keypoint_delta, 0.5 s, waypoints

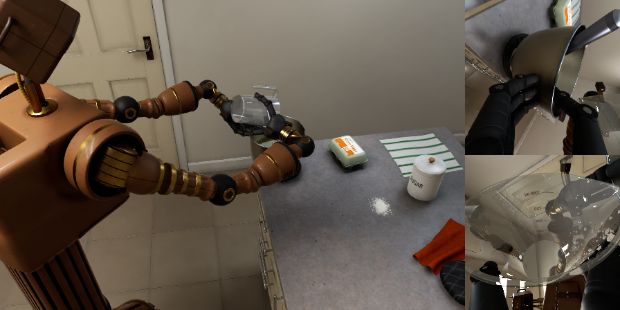R 31 874 1298, -71 -20 67, -36 93 -10, 107, tips 0 -61 146, 23 70 147, 0 63 148, -23 59 147. L 25 1016 1386, 72 57 -40, 50 -82 -27, 19, tips 0 19 145, 23 -16 147, 0 -17 146, -23 -12 146. Camera 1193, -3 64 77, 100 5 0

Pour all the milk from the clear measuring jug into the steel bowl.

R499500501495513498505486501t500530500i500490503m500483502r500479501 L499501500494511504509487495t500492497i500504499m500500500r500503499
